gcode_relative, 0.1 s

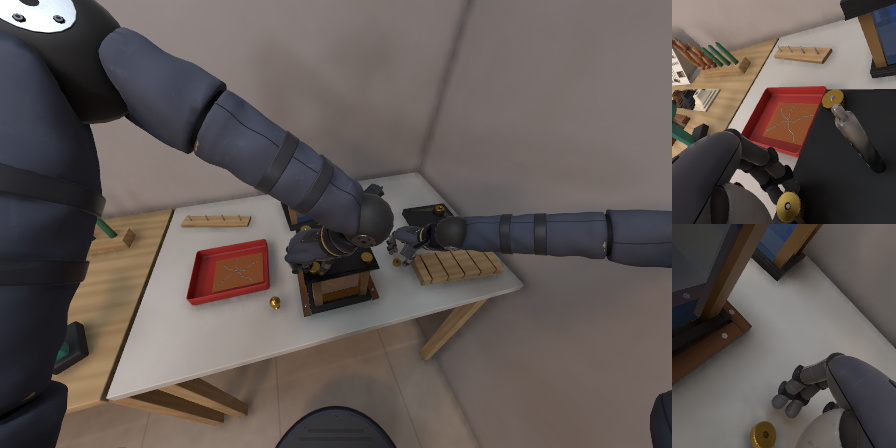R 548 -189 40, 0 0 -100, 89 45 0, 37, tips 15 21 124, 24 73 126, 6 73 125, -10 40 66, -22 39 60. L 414 48 180, 0 1 -100, -43 -90 -1, 18, tips 15 -29 124, 24 -62 125, 6 -61 124, -10 -40 59, -21 -39 53. Base. Head 0 45. Camera 132 0 590, 71 0 -70, 0 -100 0

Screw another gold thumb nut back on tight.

T1 G91 G1 X0.0 Y0.0 Z0.0 A0.0 B0.0 C0.0 S37.1
T2 G91 G1 X0.0 Y0.0 Z0.0 A0.0 B0.1 C-11.2 S3.6
T2 M100 (thumb) 0.0 1.2 1.0
T2 M100 (ring) 0.1 -0.5 -1.0
